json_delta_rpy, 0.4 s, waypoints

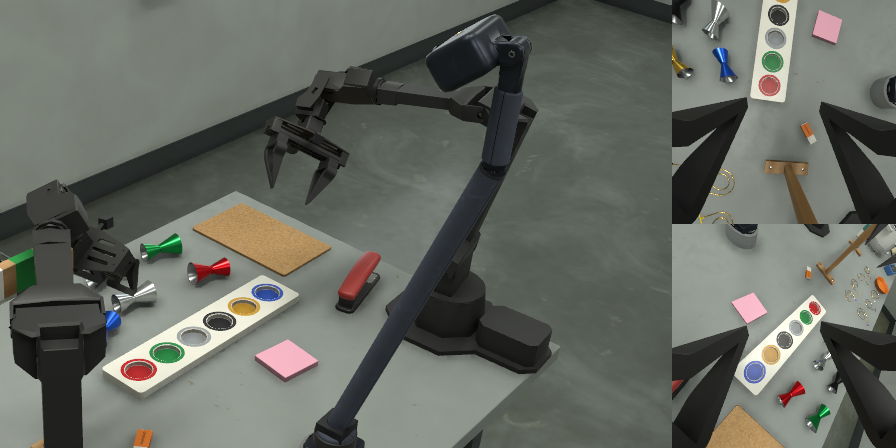R 303 -290 249, -20 72 -66, 67 60 44, 66. L 353 86 221, -10 -50 -86, -99 -1 11, 66. Camera -590 1096 1137, 43 -75 -50, -83 -55 10

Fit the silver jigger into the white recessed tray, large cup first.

{"right": {"position": {"x": 42.9, "y": 45.0, "z": -44.3}, "rotation": {"roll": -19.5, "pitch": -11.5, "yaw": 35.0}}, "left": {"position": {"x": 0.0, "y": 0.1, "z": 0.0}, "rotation": {"roll": -0.1, "pitch": 0.1, "yaw": 0.0}}}
